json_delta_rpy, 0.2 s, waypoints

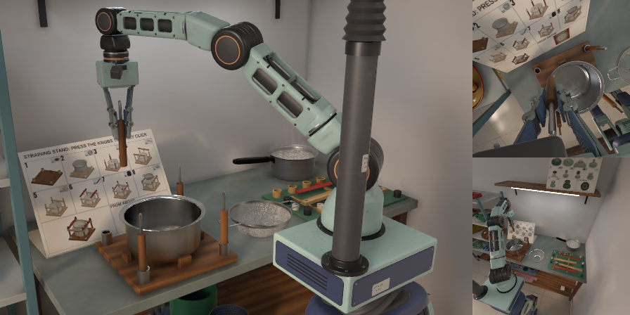R 578 298 1192, 0 0 -100, -15 -99 0, 18. Base. Camera -656 798 1551, 77 -55 -32, -58 -82 1

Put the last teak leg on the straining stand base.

{"arm": {"position": {"x": -1.4, "y": 45.7, "z": -25.0}, "rotation": {"roll": 0.3, "pitch": -0.1, "yaw": 0.0}, "grip": 0.00}, "base": {"forward": 0.0, "left": -0.2, "turn_left": 0.0}}
